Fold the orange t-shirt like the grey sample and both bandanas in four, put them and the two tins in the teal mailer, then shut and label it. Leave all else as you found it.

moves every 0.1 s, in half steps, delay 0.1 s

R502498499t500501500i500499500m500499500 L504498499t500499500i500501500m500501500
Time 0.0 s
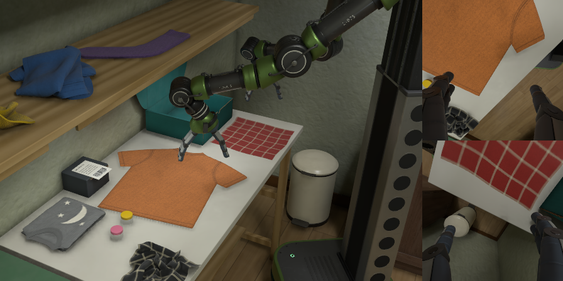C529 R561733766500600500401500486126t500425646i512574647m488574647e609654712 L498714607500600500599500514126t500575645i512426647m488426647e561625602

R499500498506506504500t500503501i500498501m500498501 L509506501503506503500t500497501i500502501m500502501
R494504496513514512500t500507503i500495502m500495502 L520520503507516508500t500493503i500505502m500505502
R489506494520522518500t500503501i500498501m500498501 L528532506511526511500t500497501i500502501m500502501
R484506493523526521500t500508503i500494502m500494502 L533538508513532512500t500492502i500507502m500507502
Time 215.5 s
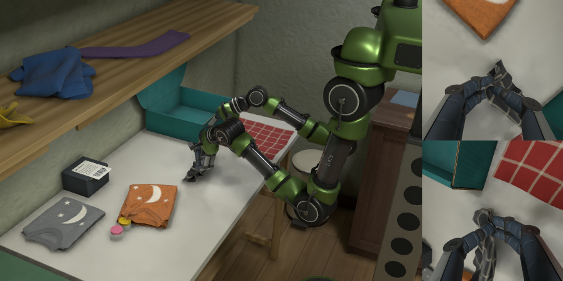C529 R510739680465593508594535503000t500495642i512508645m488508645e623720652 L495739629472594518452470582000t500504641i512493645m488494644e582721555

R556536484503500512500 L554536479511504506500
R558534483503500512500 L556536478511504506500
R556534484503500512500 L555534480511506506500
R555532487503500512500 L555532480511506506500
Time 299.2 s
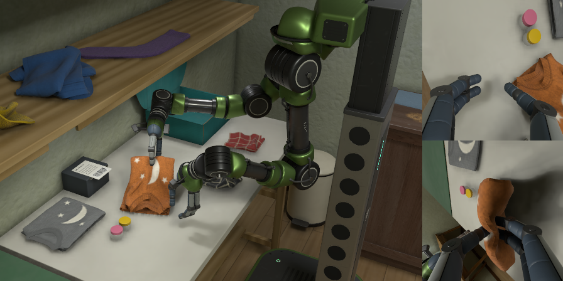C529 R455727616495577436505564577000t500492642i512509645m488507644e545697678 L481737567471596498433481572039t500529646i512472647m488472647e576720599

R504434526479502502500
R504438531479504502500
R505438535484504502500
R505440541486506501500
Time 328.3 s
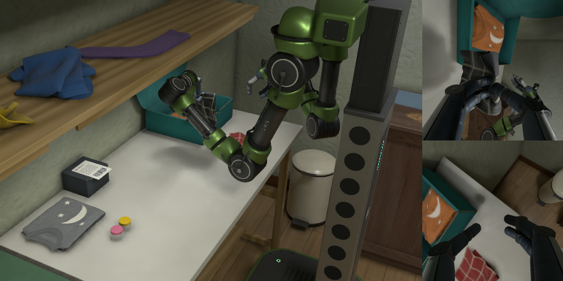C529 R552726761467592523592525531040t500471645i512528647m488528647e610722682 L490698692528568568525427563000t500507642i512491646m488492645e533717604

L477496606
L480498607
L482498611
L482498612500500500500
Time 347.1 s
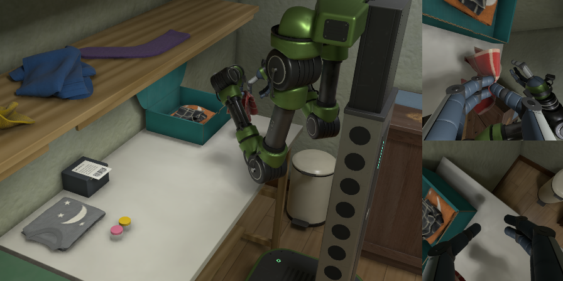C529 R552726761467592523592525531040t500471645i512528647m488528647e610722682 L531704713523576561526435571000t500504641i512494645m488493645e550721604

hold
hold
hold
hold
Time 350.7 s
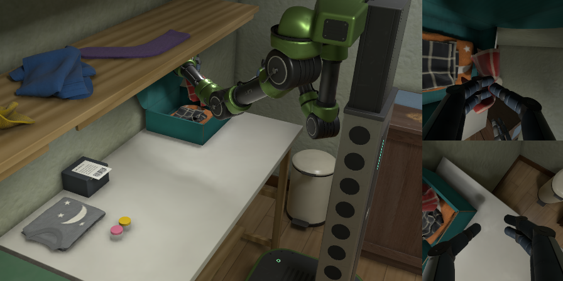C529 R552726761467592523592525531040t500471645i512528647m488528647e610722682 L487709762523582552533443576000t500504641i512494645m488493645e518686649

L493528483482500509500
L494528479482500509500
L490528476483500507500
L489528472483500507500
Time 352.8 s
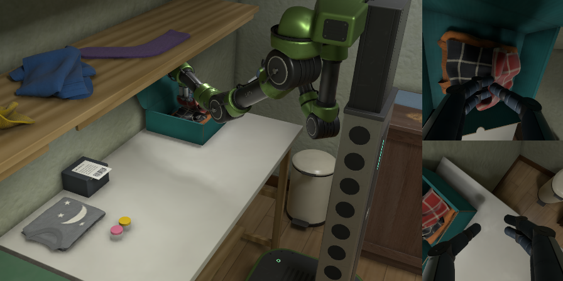C529 R552726761467592523592525531040t500471645i512528647m488528647e610722682 L479728746511596526538472588000t500504641i512494645m488494645e517689646

L485534467496500501500
L486532471
L490530474
L493528477
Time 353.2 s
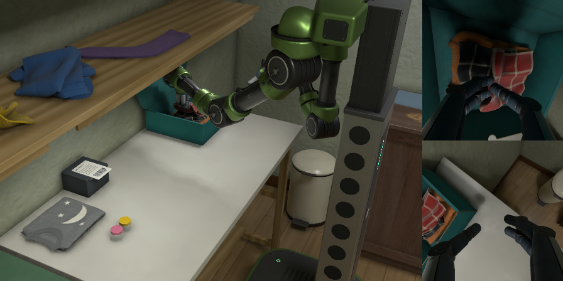C529 R552726761467592523592525531040t500471645i512528647m488528647e610722682 L477734740511597524539474589000t500504641i512494645m488494645e517692643

L494526481
L495518487
hold
hold
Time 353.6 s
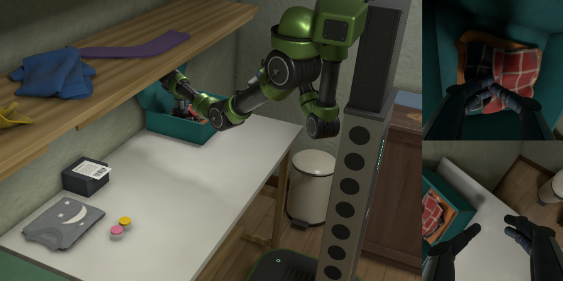C529 R552726761467592523592525531040t500471645i512528647m488528647e610722682 L476739737511597524539474589000t500504641i512494645m488494645e517693641

L501498497
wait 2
L500502496t500488494i500512494m500512494
L500508494t500497499i500505498m500504498
L499506492t500508503i500495501m500495501
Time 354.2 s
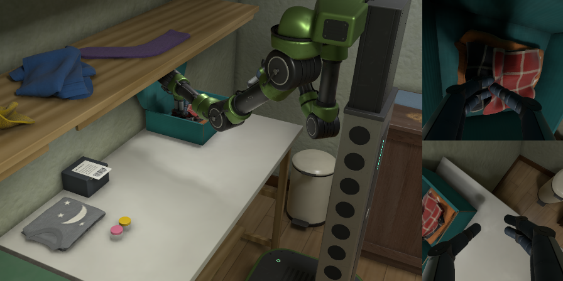C529 R552726761467592523592525531040t500471645i512528647m488528647e610722682 L475740737511597523539474589000t500504641i512494645m488493645e517694641

L499502492t500512504i500491502m500492502
L499498492t500519504i500485502m500486502
L499498492t500508502i500493501m500493501
L499496492498500501500t500509500i500491500m500490500
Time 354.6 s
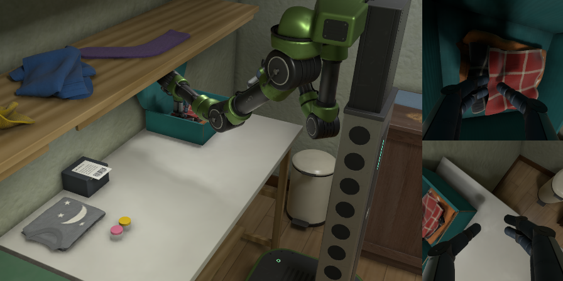C529 R552726761467592523592525531040t500471645i512528647m488528647e610722682 L475740736511597524539474589018t500518645i512483647m488484647e517694640

L497494493496500501500t500503500i500496500m500496500
L497490493495500504500t500508500i500492500m500492500
L500486494495500504500t500504500i500496500m500496500
L501472491491500506500t500507500i500494500m500493500
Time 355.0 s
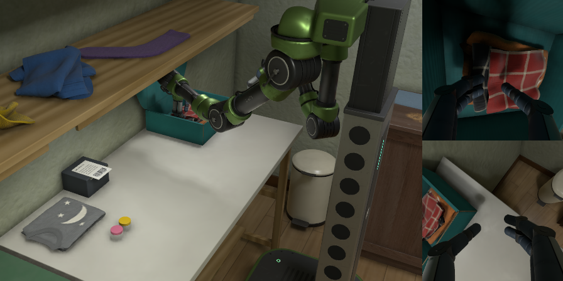C529 R552726761467592523592525531040t500471645i512528647m488528647e610722682 L474740735509597522539476589032t500525645i512476647m488476647e517694640

L502456488490500506500t500503500m500496500
L504440483490498508500t500505500i500495500m500495500
L506434478494496511500i500496500
L507434476498494512500t500504500i500496500m500497500
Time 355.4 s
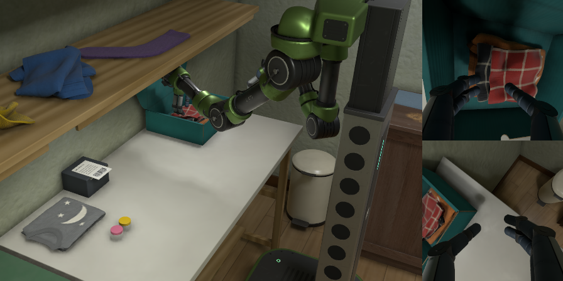C529 R552726761467592523592525531040t500471645i512528647m488528647e610722682 L474734734506598517539482590041t500530645i512472647m488471647e517694641

L507438476500494511500t500502500m500498500
L506454483
L504474490500498504500
hold
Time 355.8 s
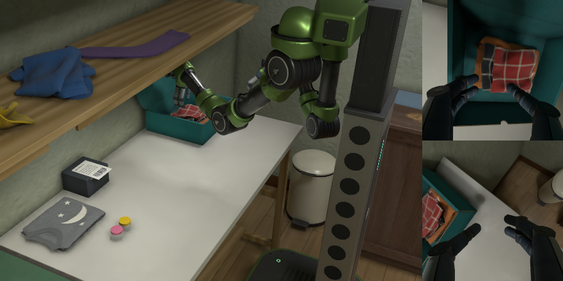C529 R552726761467592523592525531040t500471645i512528647m488528647e610722682 L476723730500599516537485592047t500533645i512468647m488469647e520696640

hold
hold
L498496462498496501500t500501500m500499500
L494494425499492503500t500502500i500499500m500498500
L491492396499488503500
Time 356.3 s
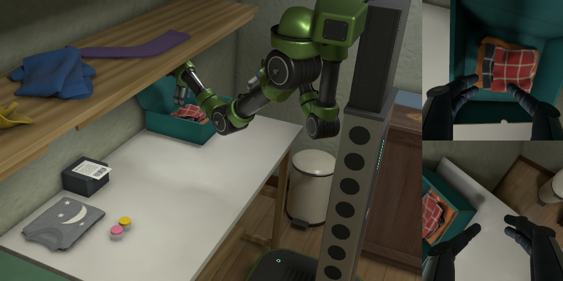C529 R552726761467592523592525531040t500471645i512528647m488528647e610722682 L476723730499599516537486592047t500533645i512468647m488468647e520697639

L490492383499488503500i500498500m500498500
L489494380499488503500t500501500
L486496379496488501500t500501500
L480498374496482501500
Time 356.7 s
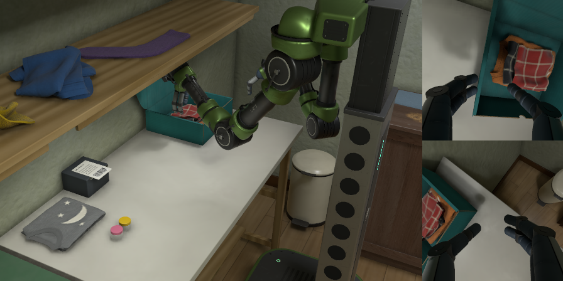C529 R552726761467592523592525531040t500471645i512528647m488528647e610722682 L474722712496599515531487594051t500535645i512467647m488467647e523705628

L476500370496478500500t500501500i500499500m500499500
L472502365496474500500
L470502359496474500500
L467504358496474500500
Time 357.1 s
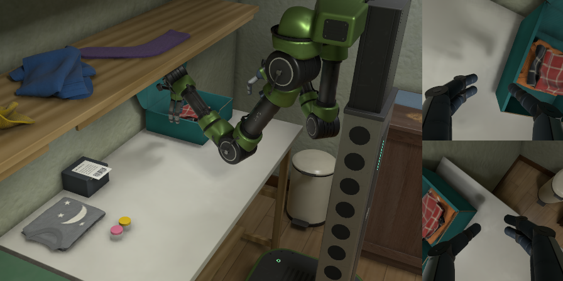C529 R552726761467592523592525531040t500471645i512528647m488528647e610722682 L471722693494599513522488597052t500535645i512466647m488466647e527712617

L465504357496474501500t500501500i500499500m500499500
L465506357496472501500
L465506357496472500500i500499500m500499500
L465506357496472500500
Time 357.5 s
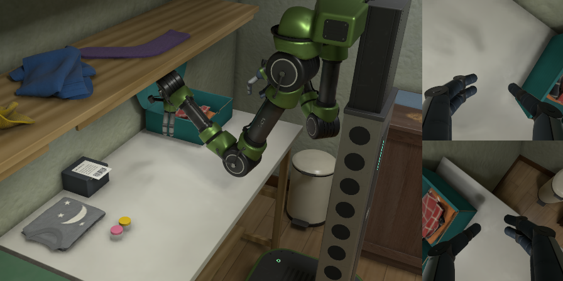C529 R552726761467592523592525531040t500471645i512528647m488528647e610722682 L465723667492599511505490599054t500536645i512465647m488465647e530716606

L465506357496474500500t500501500i500499500m500499500
L465506357496474501500
L465506357496472501500i500499500m500499500
L465506359496472500500
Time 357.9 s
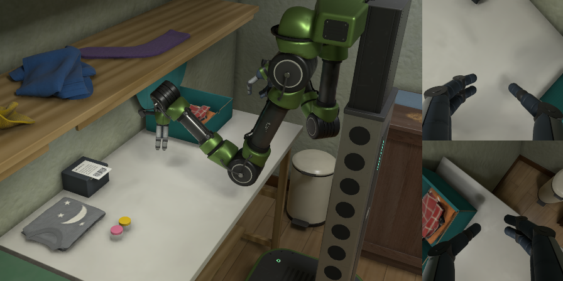C529 R552726761467591523592525531040t500471645i512528647m488528647e610722682 L459724643491599508490492599055t500537645i512465647m488465647e533718598

L465506359496472500500t500501500i500499500m500499500
L465506359496474500500
L465506359496474501500i500499500m500499500
L465508359496472501500
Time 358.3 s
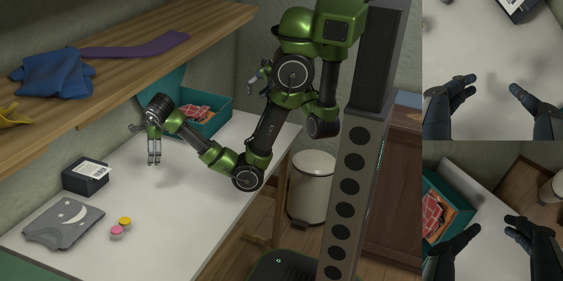C529 R552726761467591523592525531040t500471645i512528647m488528647e610722682 L453725620490599504474493596056t500537645i512464647m488464646e534719591

L466512361496472500500
L465516363497474497500
L465520368498476494500
L466524371499476492500
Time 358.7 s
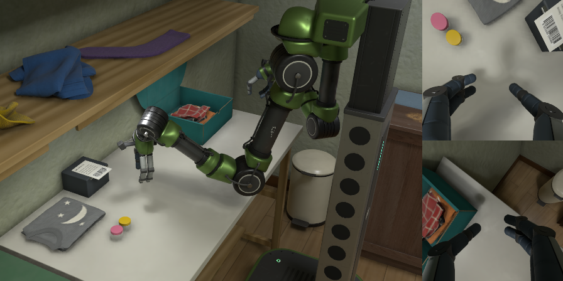C529 R552726760467591523592525531040t500471645i512528647m488528647e610722682 L448727596490599502459495591057t500537645i512464647m488464646e533719586

L467526373499476492500
L467528373499478492500
L468530375499478492500
L468530375499478492500
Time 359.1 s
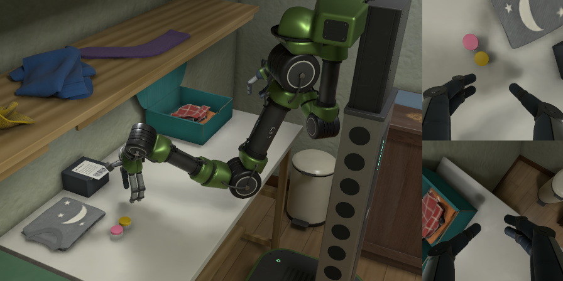C529 R552726760467591523592525531040t500471645i512528647m488528647e610722682 L442732575495600501447497585057t500537645i512464647m488464646e528716580

L468528381499478492500
L478520416498484494500
L489510455
hold
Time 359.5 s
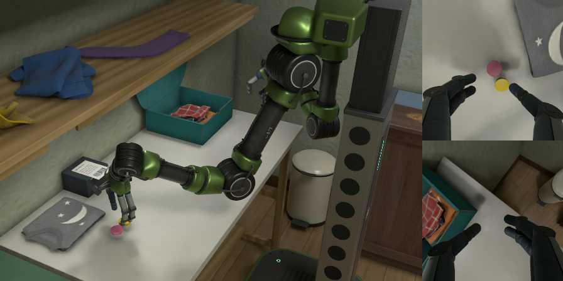C529 R552726760467591523592525531040t500471645i512528647m488528647e610722682 L437737556500600501438500578057t500537645i512464647m488464646e522713572

hold
hold
hold
hold
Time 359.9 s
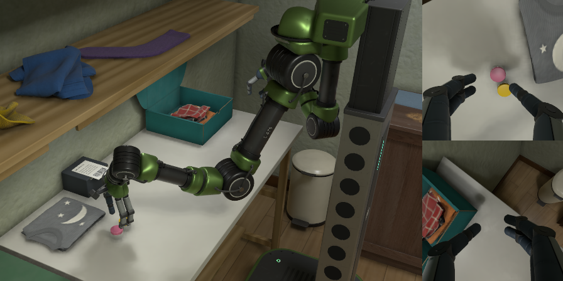C529 R552726760467591523592525531040t500471645i512528647m488528647e610722682 L436737554500600500436500577057t500537645i512464647m488464646e521713572

hold
L503498503
hold
hold
hold
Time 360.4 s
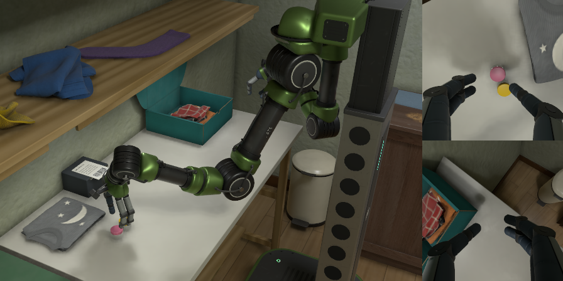C529 R552726760467591523592525531040t500471645i512528647m488528647e610722682 L437737554500600500437500577057t500537645i512464647m488464646e522713572

hold
L497516503i500501500m500501500
L491534506t500499500
L488548507t500496500i500503500m500503500
L488550507t500498500i500502500m500502500
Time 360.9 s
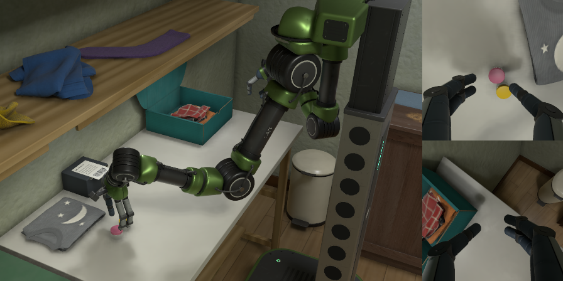C529 R552726760467591523592525531040t500471645i512528647m488528647e610722682 L436740555500600500436500577056t500537645i512464647m488464646e522713572

L491546506t500496500i500503500m500503500
L497542503t500499500i500501500m500501500
L501538502t500501500
L500534500t500501500
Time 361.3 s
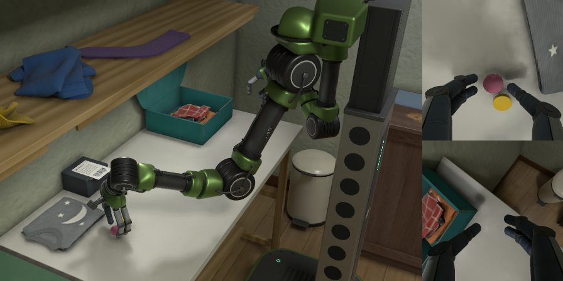C529 R552726760467592523592525531040t500471645i512528647m488528647e610722682 L434747556500600500437501577050t500534645i512466647m488466647e522713573

L500524500
hold
hold
hold
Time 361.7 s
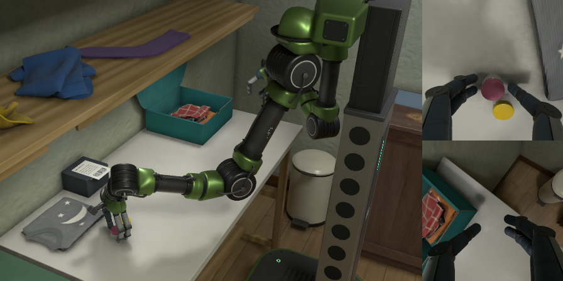C529 R552726760467591523592525531040t500471645i512528647m488528647e610722682 L434752556500600500437500577051t500535645i512466647m488466647e523714574

hold
Lt500499500i500501500m500501500
Lt500495499i500504499m500504499
Lt500499500i500501500m500501500
Lt500495500i500504500m500504500
Lt500499501i500502501m500502501
Lt500496500i500503500m500503500
Li500503500m500503500
hold
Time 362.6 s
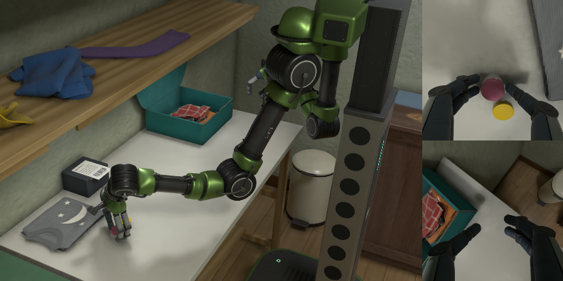C529 R552726760467591523592525531040t500471645i512528647m488528647e610722682 L434752556500600500437500577042t500530645i512471647m488471647e523714574

Lt500494499i500505499m500505499
Lt500499500i500501500m500501500
Lt500496499i500504499m500503499
Lt500496501i500504501m500504501
Li500504500
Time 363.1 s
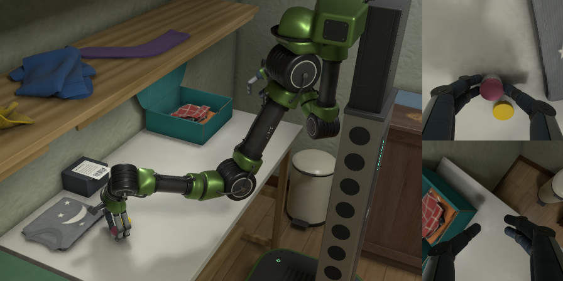C529 R552726760467591523592525531040t500471645i512528647m488528647e610722682 L434752556500600500437500577035t500526645i512474646m488474646e523714574

Lt500500501i500499500m500501500
Lt500496498i500503498m500503498
Lt500492496i500506498m500507497
Lt500491496i500507498
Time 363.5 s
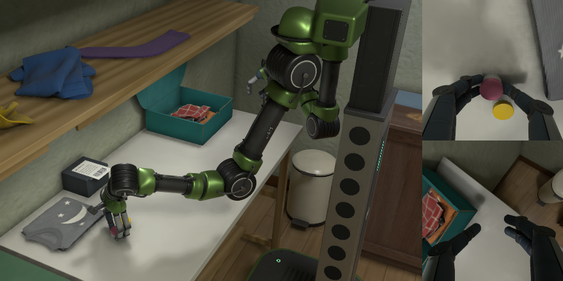C529 R552726760467591523592525531040t500471645i512528647m488528647e610722682 L434752556500600500437500577032t500525646i512476646m488475647e523714574

Lt500490497i500508498m500509498
Lt500491498
hold
Li500507499
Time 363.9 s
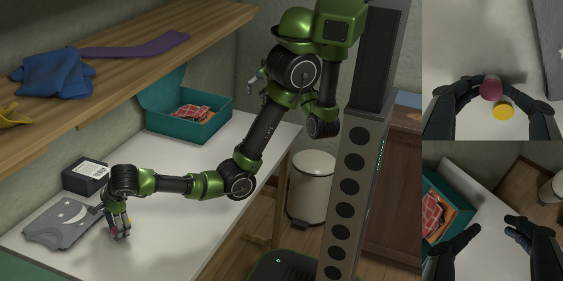C529 R552726760467592523592525531040t500471645i512528647m488528647e610722682 L434752556500600500437500577030t500523644i512477646m488475646e523714574

hold
hold
L503486501
L503472503
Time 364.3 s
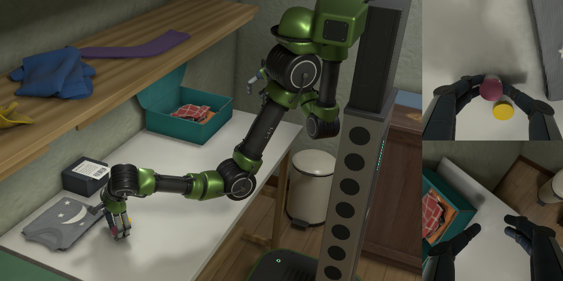C529 R552726760467591523592525531040t500471645i512528647m488528647e610722682 L434752556500600500437500577030t500523645i512477646m488475646e523714574

L505460507
L507456512
L511452523501504502500
L516448535501510504500
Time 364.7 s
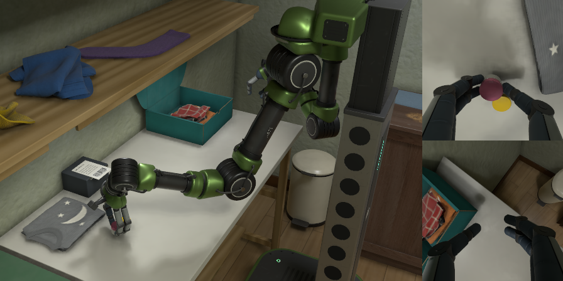C529 R552726760467591523592525531040t500471645i512528647m488528647e610722682 L434747556500600500437500577030t500523645i512477646m488475646e523714574

L522448549502514506500
L527450562500516506500
L534456579500518504500
L539462592501520502500
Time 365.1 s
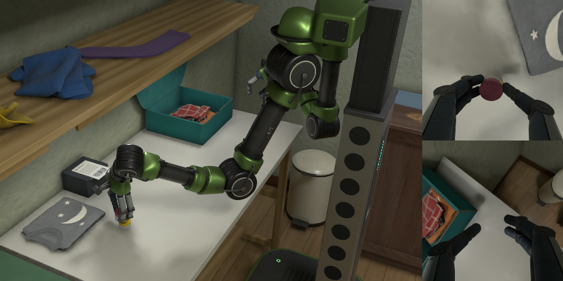C529 R552726760467592523592525531040t500471645i512528647m488528647e610722682 L436740562498600500441498581030t500523645i512477646m488475646e525715576

L544470605501522502500
L549478612500522500500
L552482619500524500500
L552484621500524500500
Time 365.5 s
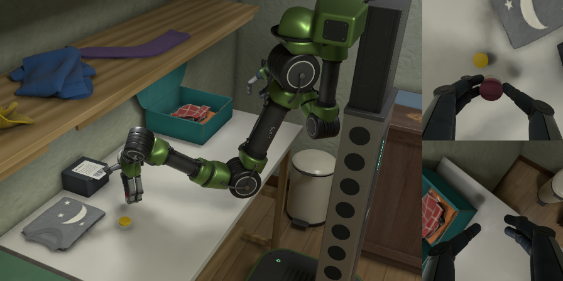C529 R552726760467592523592525531040t500471645i512528647m488528647e610722682 L443734580496600500452498588030t500523645i512477646m488475646e529717581

L553484623501524502500
L553484623503522501500
L553486623503522501500
L553486623502522499500
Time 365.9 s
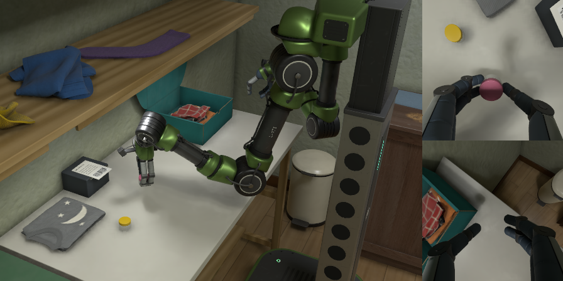C529 R552726760467592523592525531040t500471645i512528647m488528647e610722682 L451731601495600500464498593030t500523645i512477646m488475646e535719587

L553486623500524500500
L553484623501524502500
L553486623501524502500
L553486623501522502500
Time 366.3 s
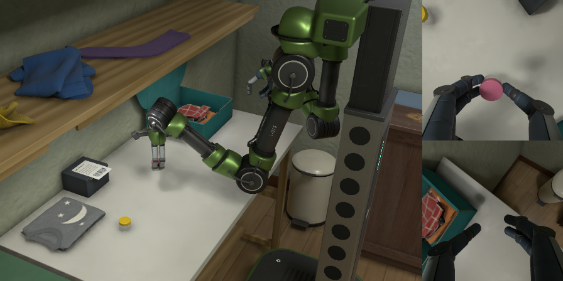C529 R552726761467592523592525531040t500471645i512528647m488528647e610722682 L459729621495600501477498597030t500523645i512477646m488475646e538720592

L553486623500522500500
L554484625502524499500
L553484623503524501500
L553484623503524501500
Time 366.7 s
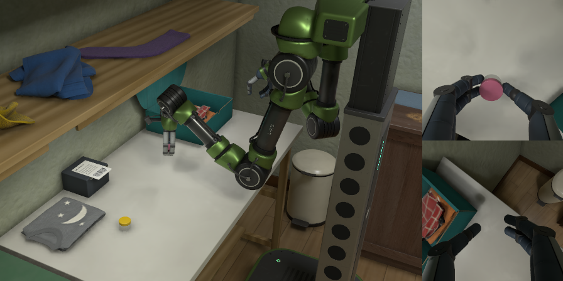C529 R552726761467592523592525531040t500471645i512528647m488528647e610722682 L467727642494600501490499599030t500523645i512477646m488475646e539720597

L553486623503522501500
L553486623500522500500
L554486625501522502500
L554488625500524500500
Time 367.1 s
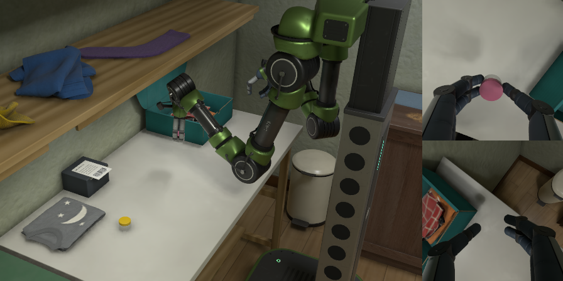C529 R552726761467592523592525531040t500471645i512528647m488528647e610722682 L476725663494600502503498600030t500523645i512477646m488475646e537718604

L555490627500522500500
L555492629501522497500
L556496631501522497500
L556498631499522498500
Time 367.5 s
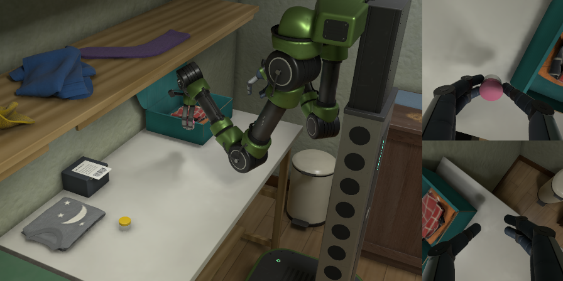C529 R552726761467592523592525531040t500471645i512528647m488528647e610722682 L484723685494600502516499599030t500523645i512477646m488475646e535715614

L558498630499520498500
L558498630499520496500
L558500630499520496500
L555500627499520496500
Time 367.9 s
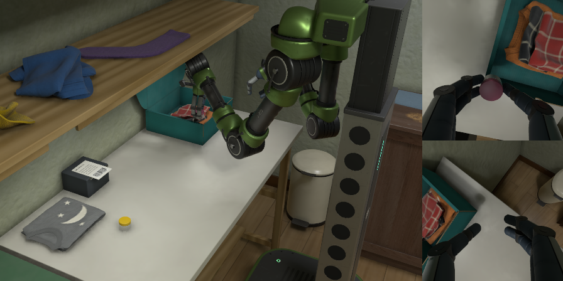C529 R552726761467592523592525531040t500471645i512528647m488528647e610722682 L493723707496600501527500596030t500523645i512477646m488475646e533710627

L552504619501520497500
L548506610501520497500
L544510594501516497500
L538514580
